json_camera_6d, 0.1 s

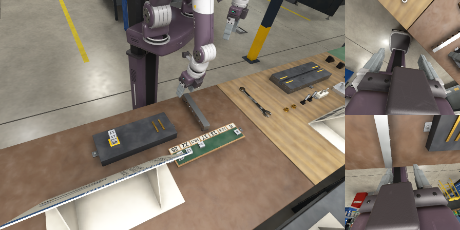R 56 -107 870, -25 49 84, -79 39 -47, 58. L 274 -393 933, -9 66 74, -50 62 -61, 94. Base. Camera 700, 9 -66 -74
{"right": {"position": [0.056, -0.107, 0.870], "rotation": [0.556, 0.778, -0.293, -0.794, 0.392, -0.465], "gripper": 0.058}, "left": {"position": [0.274, -0.393, 0.933], "rotation": [0.862, 0.427, -0.274, -0.499, 0.616, -0.610], "gripper": 0.094}, "base": [0.000, 0.000, 0.000]}

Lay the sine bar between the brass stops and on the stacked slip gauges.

{"right": {"position": [0.083, -0.110, 0.900], "rotation": [0.433, 0.840, -0.328, -0.874, 0.301, -0.381], "gripper": 0.058}, "left": {"position": [0.273, -0.393, 0.933], "rotation": [0.862, 0.426, -0.274, -0.499, 0.614, -0.612], "gripper": 0.094}, "base": [0.000, 0.000, 0.000]}
